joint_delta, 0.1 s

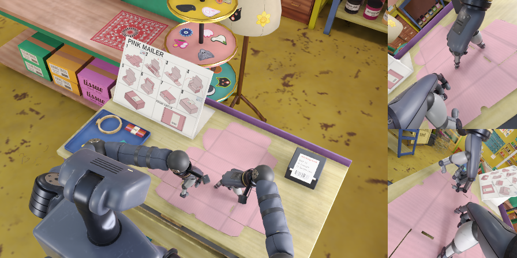R joints 53 30 -59 81 86 -70 -54, 541 -79 872, 2 0 -100, -2 100 0, 73, tips 15 -13 123, 15 106 123, 6 44 75, -10 40 66, -21 39 60. L joints 54 24 -68 111 43 -97 72, 451 32 903, -31 -3 -95, -95 3 31, 30, tips 16 -16 107, 16 -78 108, 6 -44 74, -10 -41 66, -21 -39 59. Torso joints 722. Base. Camera -199 -405 2190, 54 35 -76, 56 -83 1

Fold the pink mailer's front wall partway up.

R488492495475502506476485t498510503i502496502m499500500r499500500l500500500 L476516457560396515540500t501500500i499500499m500500500l500500500 T499 B500500500
